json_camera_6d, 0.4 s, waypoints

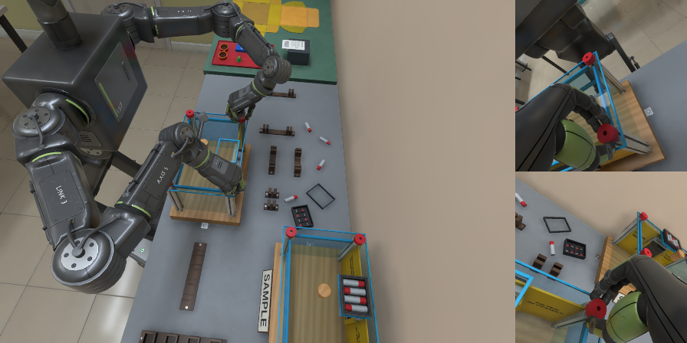R -79 42 783, -2 55 84, 97 21 -12, 19, tips 14 25 124, 24 58 126, 5 60 125, -10 42 56, -22 42 51. L -55 -186 934, -2 56 83, 100 0 3, 19, tips 15 -28 124, 23 -64 125, 6 -62 125, -10 -43 56, -22 -42 51. Base. Camera 892, 3 -55 -83
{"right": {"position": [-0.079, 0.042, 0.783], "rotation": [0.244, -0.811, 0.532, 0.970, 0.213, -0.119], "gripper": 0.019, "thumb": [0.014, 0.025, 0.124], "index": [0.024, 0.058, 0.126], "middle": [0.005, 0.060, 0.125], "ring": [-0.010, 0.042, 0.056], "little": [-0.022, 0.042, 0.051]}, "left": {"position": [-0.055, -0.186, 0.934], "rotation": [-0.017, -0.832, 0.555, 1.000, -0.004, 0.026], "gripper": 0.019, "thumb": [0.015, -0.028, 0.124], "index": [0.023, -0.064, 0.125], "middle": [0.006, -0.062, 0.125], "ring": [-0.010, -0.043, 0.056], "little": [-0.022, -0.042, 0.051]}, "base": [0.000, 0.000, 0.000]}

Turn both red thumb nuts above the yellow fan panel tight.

{"right": {"position": [-0.078, 0.042, 0.783], "rotation": [0.311, -0.794, 0.522, 0.950, 0.270, -0.155], "gripper": 0.004, "thumb": [0.018, 0.055, 0.114], "index": [0.021, 0.043, 0.119], "middle": [0.005, 0.046, 0.119], "ring": [-0.010, 0.043, 0.056], "little": [-0.022, 0.042, 0.051]}, "left": {"position": [-0.055, -0.186, 0.934], "rotation": [-0.017, -0.831, 0.556, 1.000, -0.004, 0.026], "gripper": 0.004, "thumb": [0.017, -0.047, 0.118], "index": [0.022, -0.053, 0.121], "middle": [0.006, -0.054, 0.122], "ring": [-0.011, -0.042, 0.056], "little": [-0.021, -0.041, 0.052]}, "base": [0.000, 0.000, 0.000]}
